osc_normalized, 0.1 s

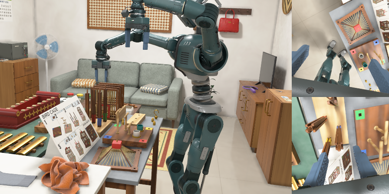R 566 -213 342, -1 1 -100, -95 33 1, 46. L 460 330 597, 0 0 -100, 48 -88 0, 110. Base. Camera 714 1606 689, -23 -94 -24, -97 22 5

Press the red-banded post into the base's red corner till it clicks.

[0.079, -0.063, -0.045, -0.004, -0.002, -0.033, 0.16, 0.000, 0.000, 0.000, 0.000, 0.000, 0.000, -1.00, 0.000, 0.000, 0.000]
